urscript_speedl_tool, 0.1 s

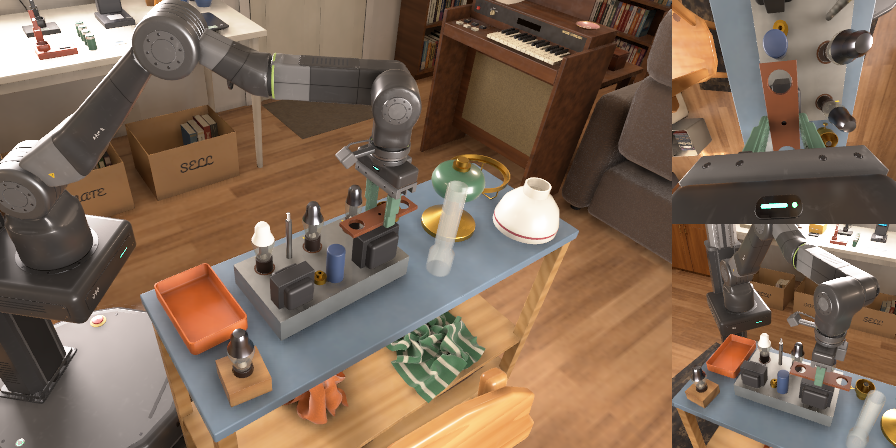R 109 583 744, -1 100 0, -60 0 80, 42. Camera 747, 3 64 77, 100 -5 0

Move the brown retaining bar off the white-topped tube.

speedl(in_tool([0.004, 0.002, 0.072, 0.00, 0.00, 0.00]), a=5)
rq_move(172)
